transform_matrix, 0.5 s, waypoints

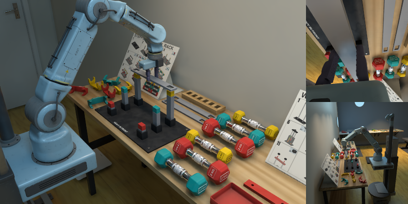R 590 36 205, 0 0 -100, 100 -1 0, 35. Base. Camera -183 -962 745, 53 70 -47, 79 -61 -2
matrix: 0.007 1.000 -0.002 0.590 1.000 -0.007 0.001 0.036 0.001 -0.002 -1.000 0.205; gripper: 0.035
base: 0.000 0.000 0.000

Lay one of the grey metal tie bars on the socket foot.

matrix: 0.006 1.000 -0.003 0.592 1.000 -0.006 0.001 0.036 0.001 -0.003 -1.000 0.194; gripper: 0.000
